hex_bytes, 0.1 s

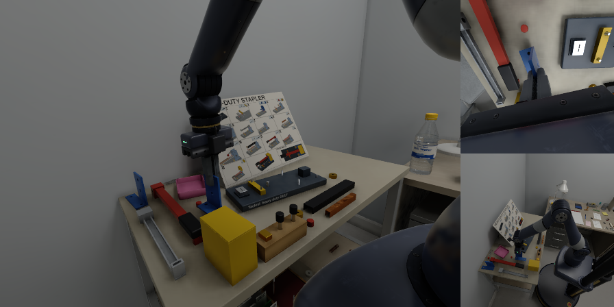R -59 216 468, 0 100 1, 77 -1 64, 5. Camera 318, -2 31 95, 100 8 0

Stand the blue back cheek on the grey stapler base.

7FD8E87537FE80493CFFD
